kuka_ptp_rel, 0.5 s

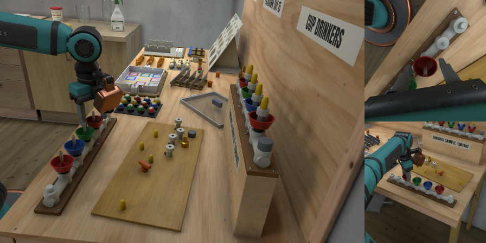R joints -15 -20 120 0 80 51, 438 103 80, 0 0 -100, 58 81 0, 62. Camera 729 -625 496, -3 88 -48, 100 6 6

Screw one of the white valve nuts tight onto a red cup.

PTP_REL {A1 0.00, A2 6.69, A3 -7.90, A4 0.02, A5 1.16, A6 -4.40}
